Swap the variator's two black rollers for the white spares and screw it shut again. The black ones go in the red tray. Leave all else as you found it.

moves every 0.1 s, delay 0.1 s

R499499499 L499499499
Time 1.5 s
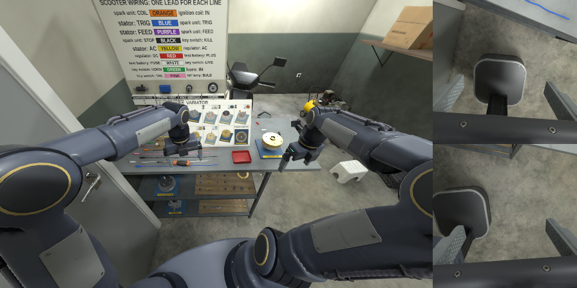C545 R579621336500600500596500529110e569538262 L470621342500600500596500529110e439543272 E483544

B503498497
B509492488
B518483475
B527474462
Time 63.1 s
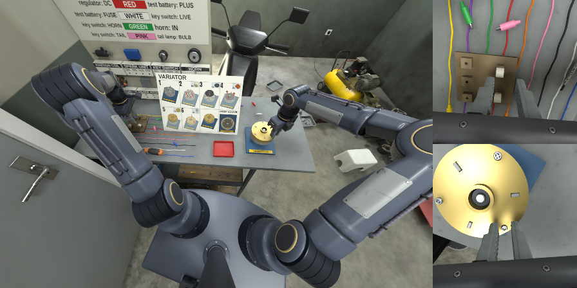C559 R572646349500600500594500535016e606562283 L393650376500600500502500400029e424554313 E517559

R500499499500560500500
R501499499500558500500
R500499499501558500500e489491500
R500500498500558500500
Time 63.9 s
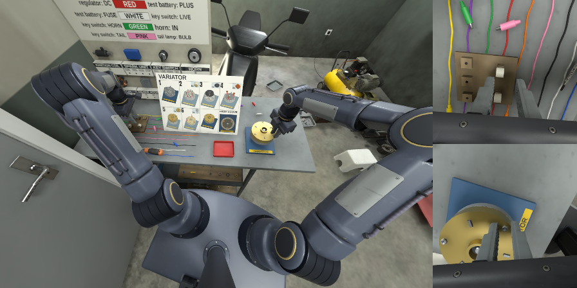C559 R572646349500600499532499405016e596553282 L394650376500600500502500400029e424554313 E517559

R501501499500556500484
R501500499500536500500
R501499499500514500500
hold
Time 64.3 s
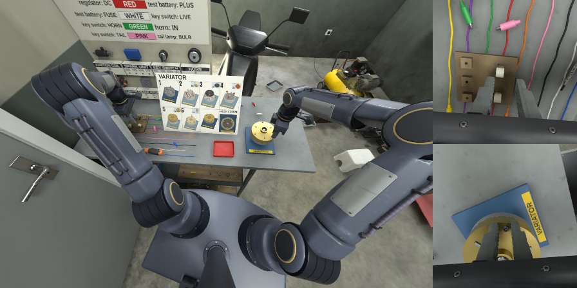C559 R572646349500600500461500408010e592551282 L394650376500600500502500400029e424554313 E517559

R501499499
hold
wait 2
R501499499501475500500
R501499499501450500500e513508501
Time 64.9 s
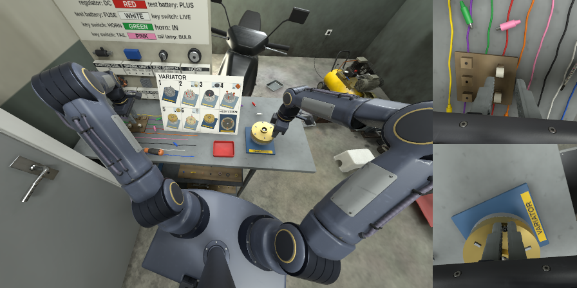C559 R572646348500600500460500408007e592551282 L394650376500600500502500400029e424554313 E517559

R501499499500438500500
R501499499500439500500
R501499499500438500500
R501499499500437500500e515513502
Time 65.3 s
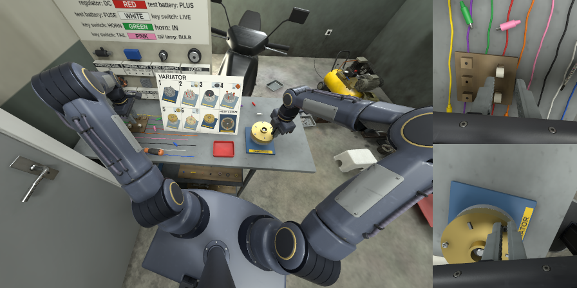C559 R572646349500600500536500407007e597554282 L394650376501600500502500400029e424554313 E517559

R501499499500437500500
R501499498500438500500
R501499498500437500500e513512502
R501499498500437500500
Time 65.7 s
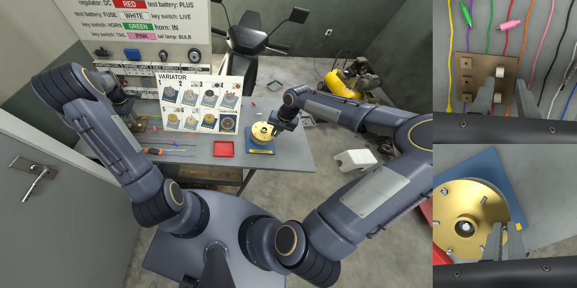C559 R572646349500600500596500470007e602558282 L394650375501600500502500400029e424554313 E517559

R501499498500438500500
R501499498500437500500e512514503
R501499498500438500500
R502499498500437500500
